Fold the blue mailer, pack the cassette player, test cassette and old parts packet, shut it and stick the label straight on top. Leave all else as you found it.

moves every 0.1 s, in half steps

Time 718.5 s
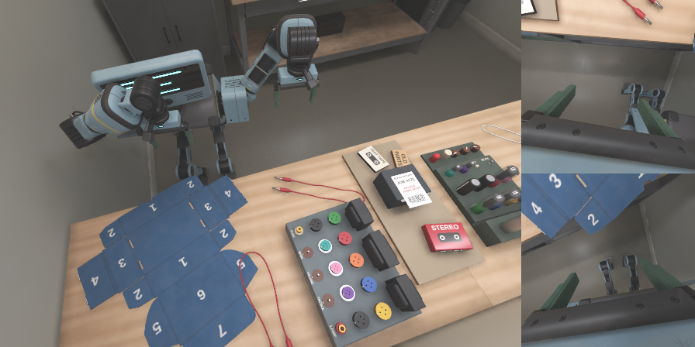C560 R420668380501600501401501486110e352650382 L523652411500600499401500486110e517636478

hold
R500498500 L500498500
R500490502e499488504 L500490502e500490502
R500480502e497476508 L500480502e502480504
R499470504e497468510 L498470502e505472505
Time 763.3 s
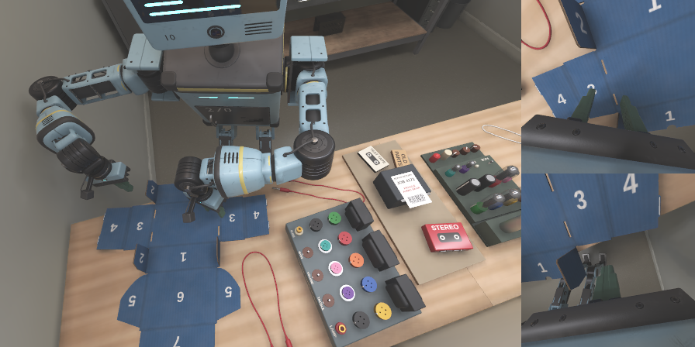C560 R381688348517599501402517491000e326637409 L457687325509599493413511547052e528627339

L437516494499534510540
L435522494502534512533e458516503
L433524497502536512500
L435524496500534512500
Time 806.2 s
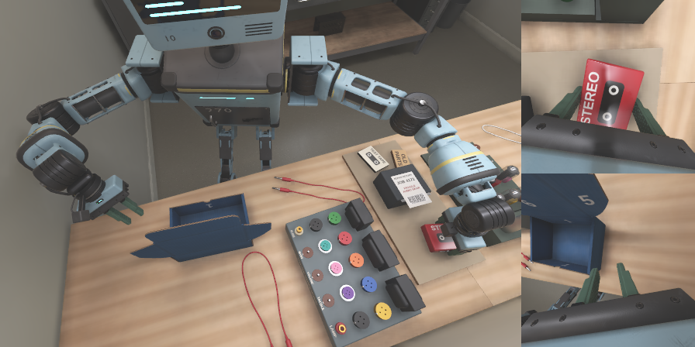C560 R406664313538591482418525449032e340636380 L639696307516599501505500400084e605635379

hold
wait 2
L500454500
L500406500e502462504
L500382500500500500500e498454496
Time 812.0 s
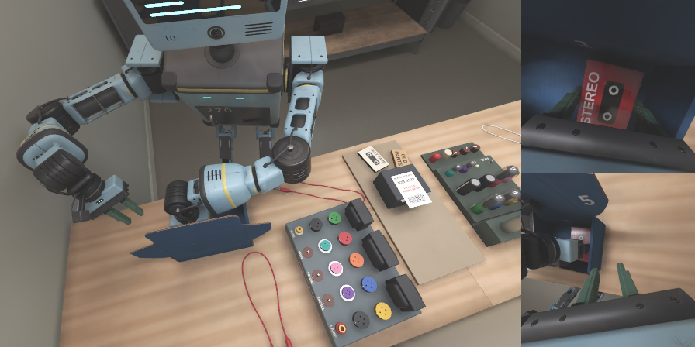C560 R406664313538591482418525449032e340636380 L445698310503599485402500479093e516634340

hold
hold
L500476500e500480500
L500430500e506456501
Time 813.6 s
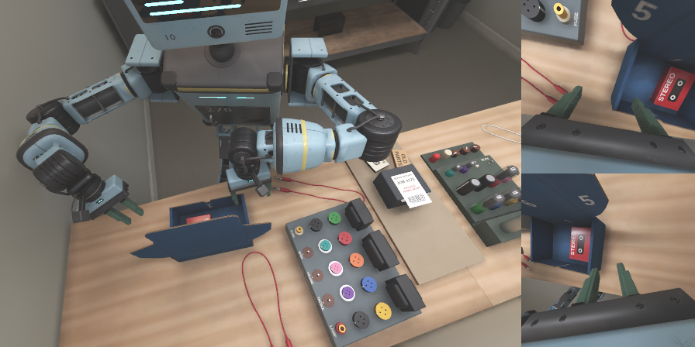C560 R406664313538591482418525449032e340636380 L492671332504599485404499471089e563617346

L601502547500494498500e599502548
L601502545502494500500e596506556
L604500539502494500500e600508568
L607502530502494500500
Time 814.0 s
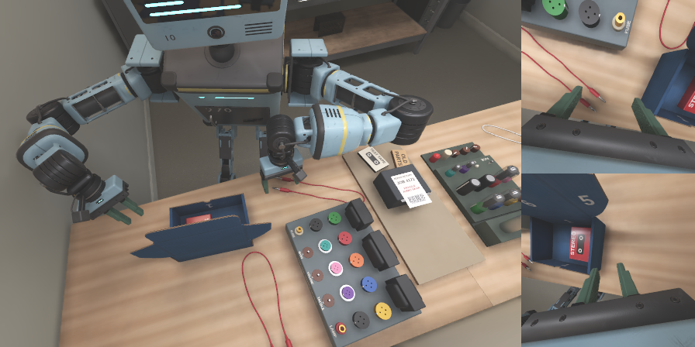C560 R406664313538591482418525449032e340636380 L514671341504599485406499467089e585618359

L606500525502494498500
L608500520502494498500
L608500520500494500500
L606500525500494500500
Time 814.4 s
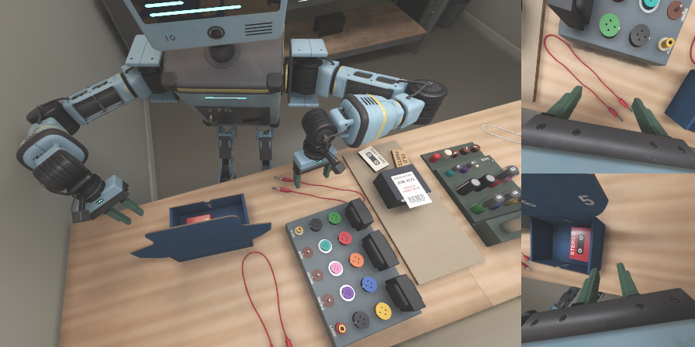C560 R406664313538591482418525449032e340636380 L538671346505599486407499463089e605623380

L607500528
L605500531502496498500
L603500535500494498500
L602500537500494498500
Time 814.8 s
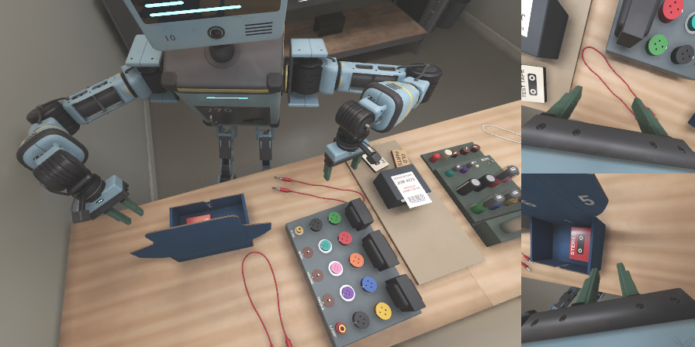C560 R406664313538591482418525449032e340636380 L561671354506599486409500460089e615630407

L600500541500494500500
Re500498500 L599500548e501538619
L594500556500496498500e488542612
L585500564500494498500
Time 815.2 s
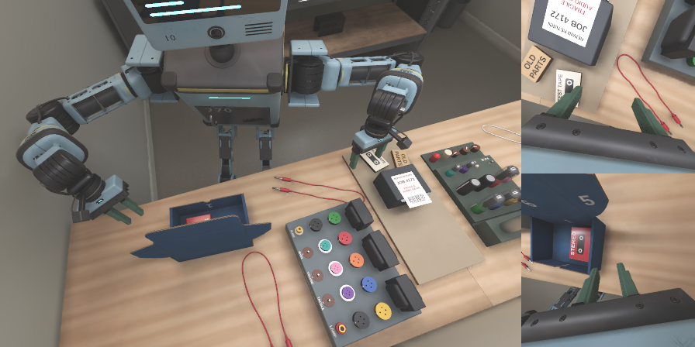C560 R406663313538591482418525449032e340636380 L583671365506599486410500456089e616638434

Re500500500 L582500570502494500500e473516615
Re500504500 L580500574502494500500e463492618
L567510562e461472604
Re500496500 L544530541500496498500
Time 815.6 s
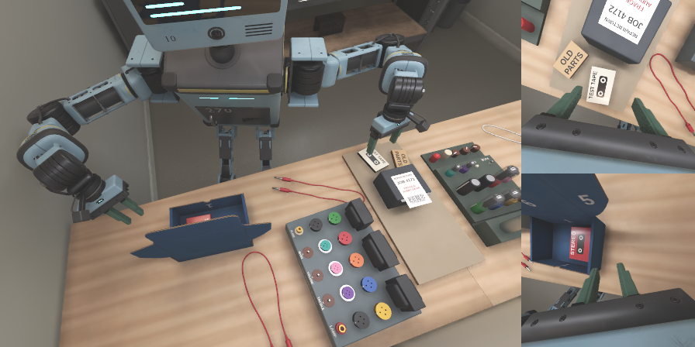C560 R406664313538591483418525449032e340637380 L598673380507599487412500453089e608638459

L523532521
L509518507500500500500
hold
hold
hold
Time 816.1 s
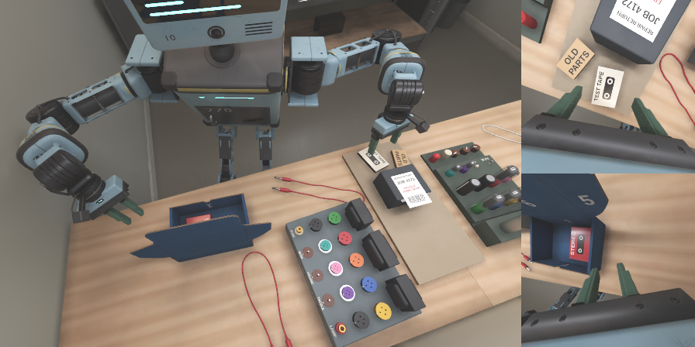C560 R406664313538591482418525449032e340636380 L600677381507599487412500453089e606637464

hold
hold
L498500498
hold
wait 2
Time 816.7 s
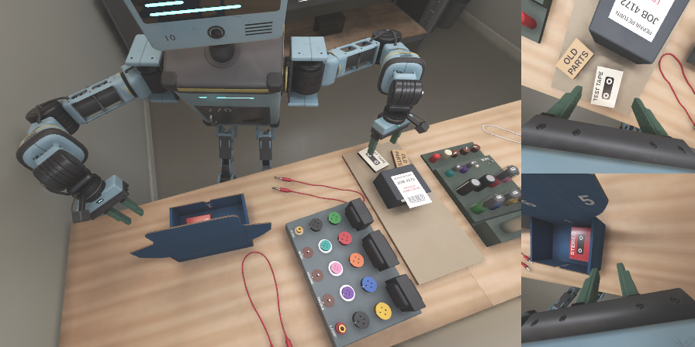C560 R406664313538591482418525449032e340636380 L600677381507599487412500453089e606637463

L498530502500498500500
L497560504e492508515
L499570506e492510513
L500564502e495508509
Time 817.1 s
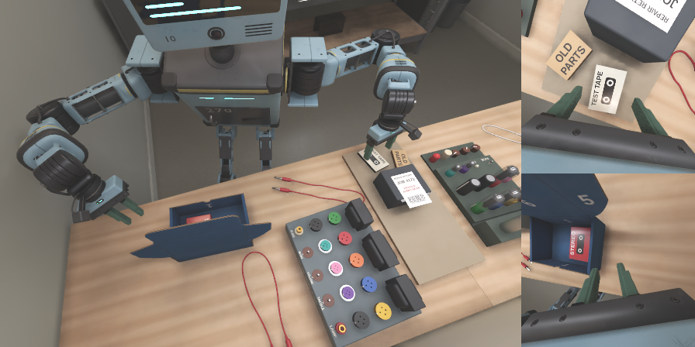C560 R406664313538591482418525449032e340636380 L600685382507599487412500452089e605638465

L500552500
L498538500
L500520500
hold
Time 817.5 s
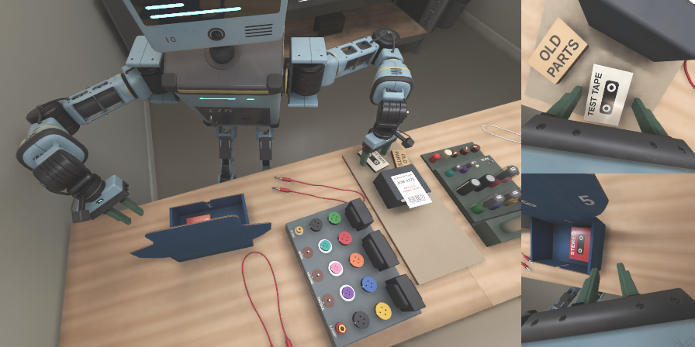C560 R406664313538591482418525449032e340636380 L600696382507599487412500452089e605638465

hold
L500500500500500500497
hold
L500500500500500500497
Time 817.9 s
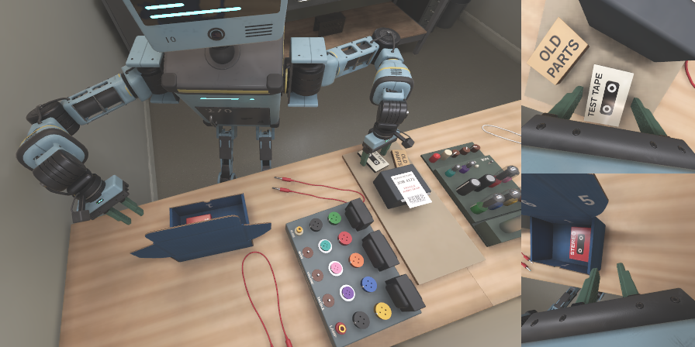C560 R406664313538591482418525449032e340636380 L600696382507599487412500452085e605638465

L500498500500500500497
hold
L498500500500500500497
hold
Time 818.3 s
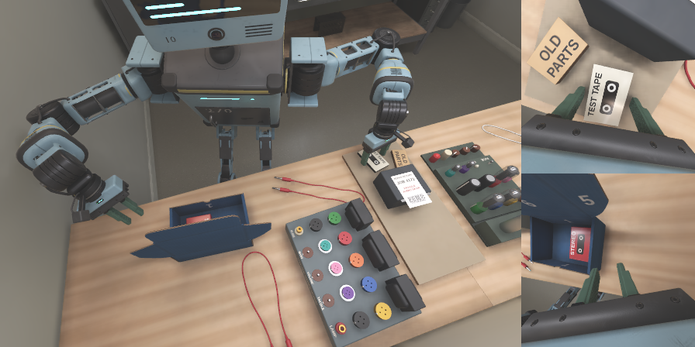C560 R406664313538591482418525449032e340636380 L600696382507599487412500452080e605638465

L500500500500500500497
hold
L500500500500500500497
hold
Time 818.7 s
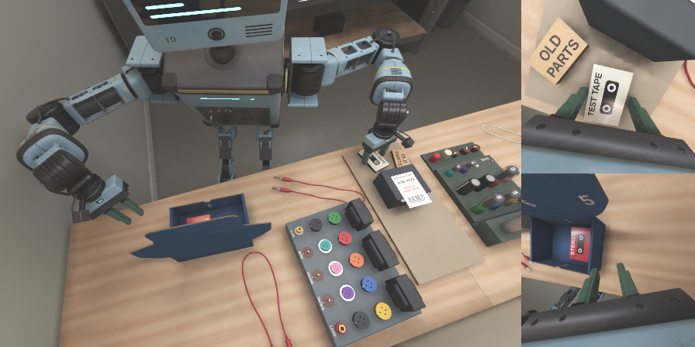C560 R406664313538591482418525449032e340636380 L600696382507599487412500452074e605638465

L500500500500500500497
hold
L500500500500500500497
hold
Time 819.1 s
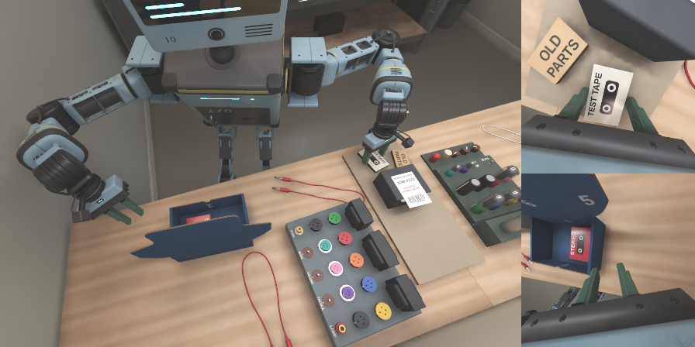C560 R406664313538591482418525449032e340636380 L600696382507599487412500452068e605638465

L500500500500500500497
hold
L500500500500500500497
hold
L500500500500500500497
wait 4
L500454500e500502500
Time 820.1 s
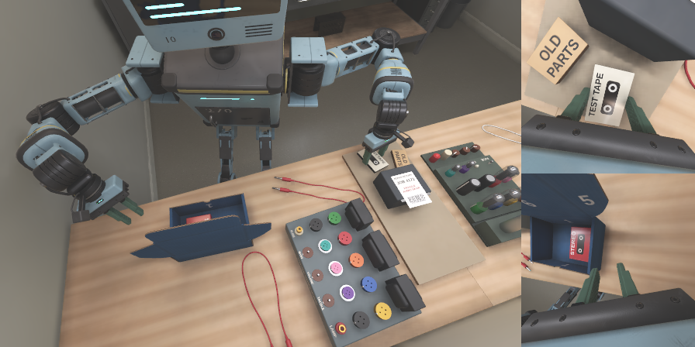C560 R406664313538591482418525449032e340636380 L600696382507599487412500452063e605638465

L500410498e503498494
L495400495e510496483
L486412486
L465438464500502500500
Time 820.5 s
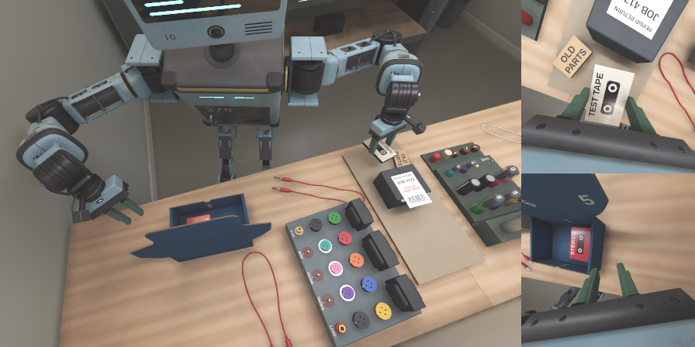C560 R406664313538591482418525449032e340636380 L598676380507599486412500452063e607637462

L442466445500504500500
L428484431500506500500
L424496427500506500500e535490380
L418500430500506500500
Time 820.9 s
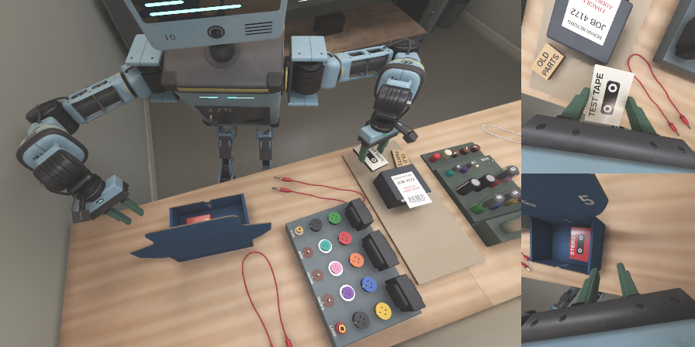C560 R406664313538591482418525449032e340636380 L584671366507599486411500455063e615634440

L415500436500506500500
L408500447500506500500
L404500456498506502500
L400500463498506502500
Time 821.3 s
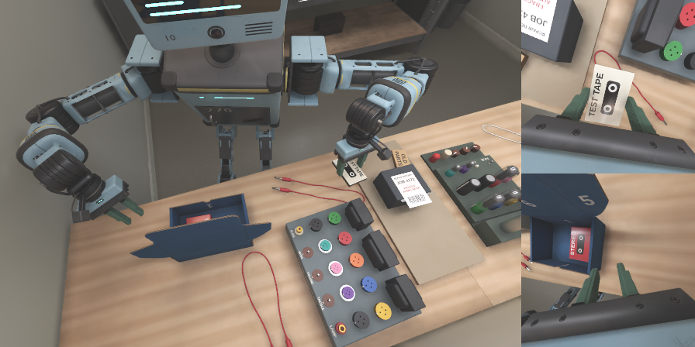C560 R406664313538591482418525449032e340636380 L564671354507599486409500459063e616631412

L399500465500506500500
L399500465500506500500e461492372
L399500465500506500500e452490379
L397500469500506500500e441486385
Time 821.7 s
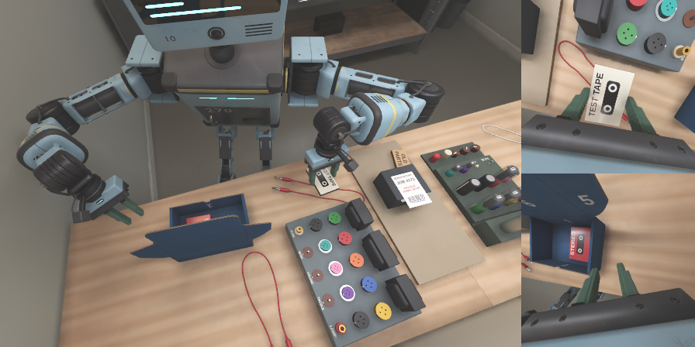C560 R406664313538591483418525449032e340636380 L544671347506599486407501463063e607630384

L395500471500506502500
L397500471498506502500
L397500469498508500500
L399500465500508500500
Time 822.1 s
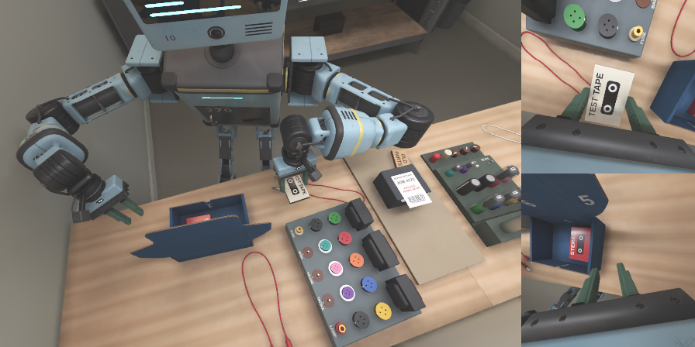C560 R406664313538591482418525449032e340636380 L521671341505599485406500467063e590628361

L400500461500506502500
L403500454500506502500e410494441
L405500450500506500500e409488449
L407500450498506500500
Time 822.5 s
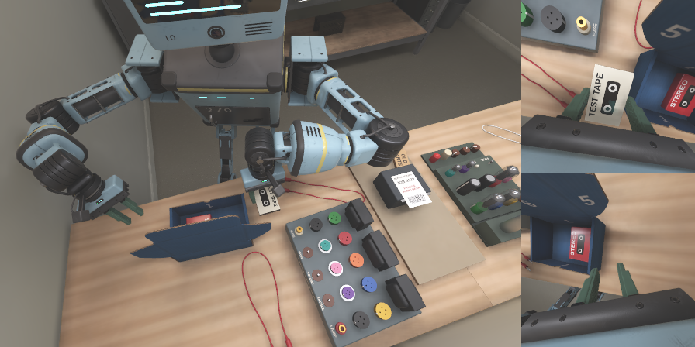C560 R406664313538591482418525449032e340636380 L496671330505599486404501472063e569626347

L407500450498508500500
L406500448498508502500
L409500449498506502500
L426508457498504500500
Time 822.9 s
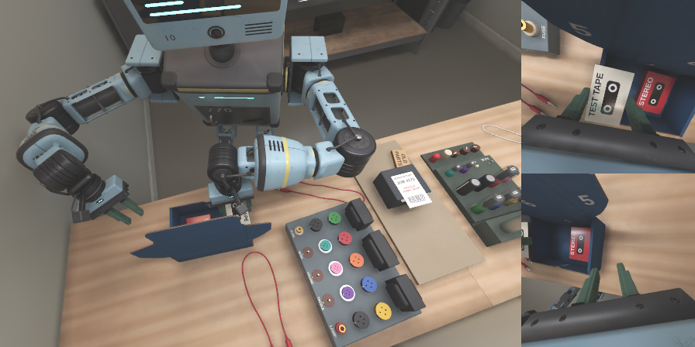C560 R406664313538591482418525449032e340636380 L475671319504599485403500477063e548626340

L446514469500504500500
L471510482
hold
L502500500
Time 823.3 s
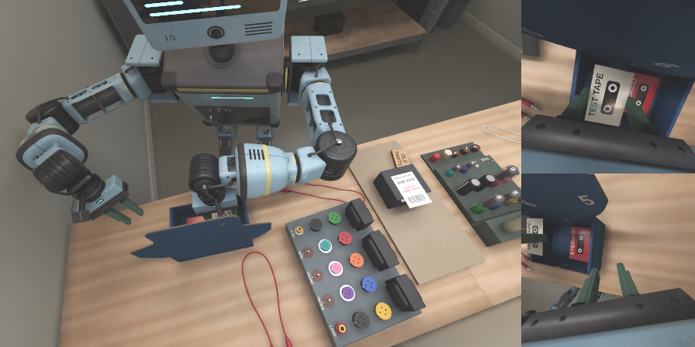C560 R406664313538591482418525449032e340636380 L468673314504599485402500479063e540628339

hold
hold
hold
L502538498498500500500e504514499
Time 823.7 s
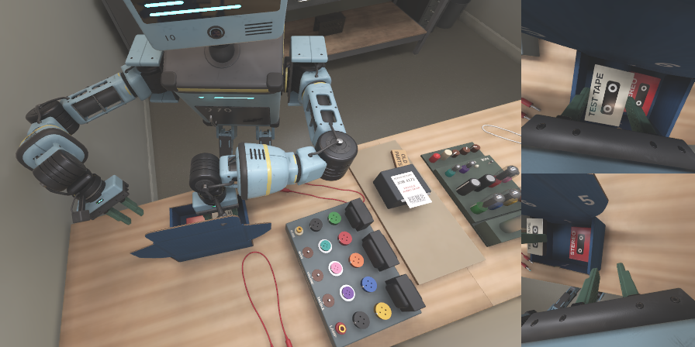C560 R406664313538591482418525449032e340636380 L468674314503599485402500479063e541628339

L502578498e506534499
L502594498e504546499
L500588500
L500570500
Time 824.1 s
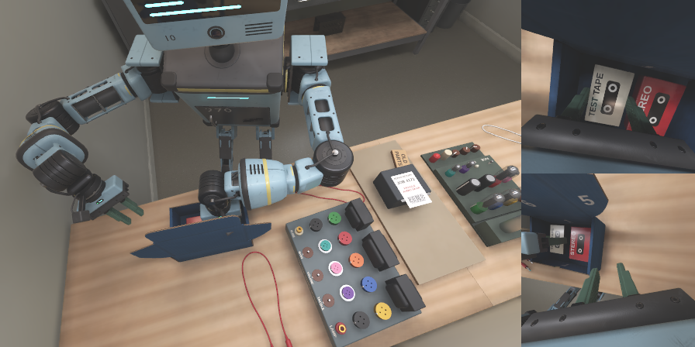C560 R406664313538591482418525449032e340636380 L468694314504599485402500479063e541637339

L500546502
L500522502
L500508500
hold
hold
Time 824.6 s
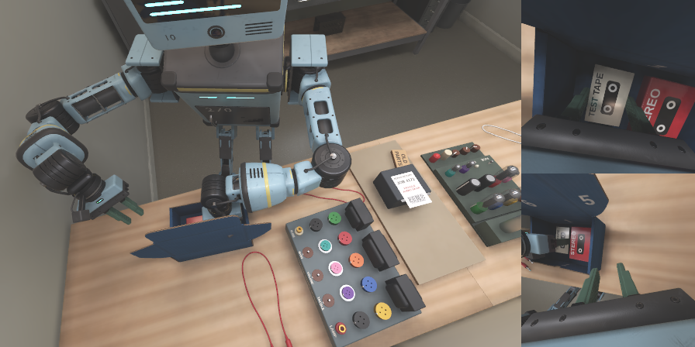C560 R406664313538591482418525449032e340636380 L468698314504599484402500479063e541640339

L500504500500502500511
hold
hold
hold
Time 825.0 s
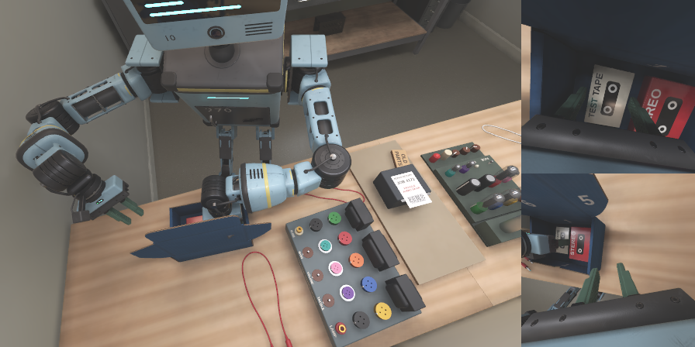C560 R406664313538591482418525449032e340636380 L468699314503599484402500479074e541640339

L500474500
L500430498
L502398500e506442499
L506394503e508440501
